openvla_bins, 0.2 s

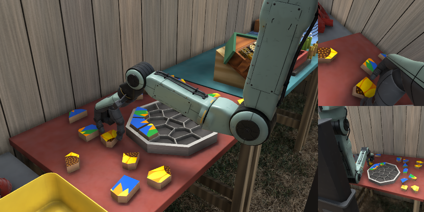R -168 90 1041, 0 88 47, -83 -26 49, 37, tips 19 17 149, 20 94 150, 8 52 89, -13 48 80. Base. Camera 606, 0 -88 -47

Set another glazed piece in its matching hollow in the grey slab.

128 132 130 128 128 128 70 128 131 128 128 125 128 128 128 128 128 128 128 128 128 128
